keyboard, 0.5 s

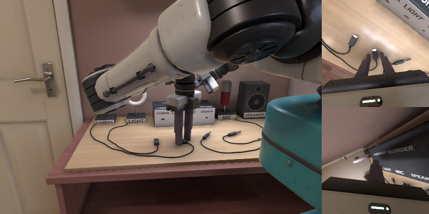R 65 240 873, -84 54 0, 47 73 -50, 0. L 76 343 670, 0 100 0, 70 0 71, 37. Base. Camera 369, 0 32 95, 100 1 0

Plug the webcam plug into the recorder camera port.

L> x37
